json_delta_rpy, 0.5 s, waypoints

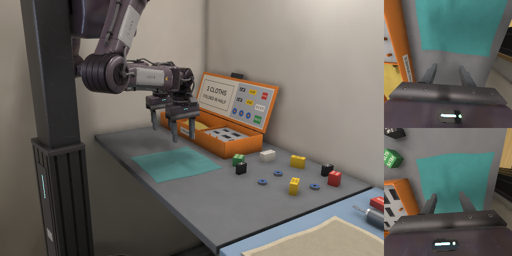R 264 -163 904, 4 -1 -100, -98 18 -4, 55. L 295 3 904, 4 0 -100, -98 18 -4, 55. Base. Camera -460 -1048 1278, 63 73 -29, 76 -65 1

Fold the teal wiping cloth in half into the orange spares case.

{"right": {"position": {"x": -32.8, "y": -54.0, "z": -30.3}, "rotation": {"roll": 0.4, "pitch": 2.3, "yaw": -0.5}}, "left": {"position": {"x": -31.4, "y": -54.1, "z": -30.7}, "rotation": {"roll": 0.3, "pitch": 2.4, "yaw": -0.4}}, "base": {"forward": -0.1, "left": -0.2, "turn_left": 0.0}}
